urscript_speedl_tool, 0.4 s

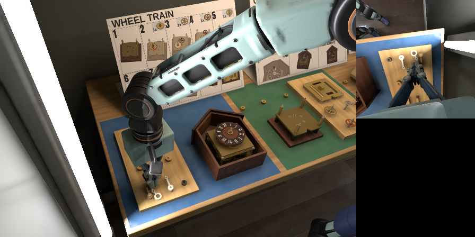R -53 620 390, 1 100 0, -86 1 -50, 0. Camera 1511, 1 72 70, 100 -2 0

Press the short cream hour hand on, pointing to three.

speedl(in_tool([0.029, 0.000, 0.000, 0.00, 0.00, 0.00]), a=5)
rq_move(255)
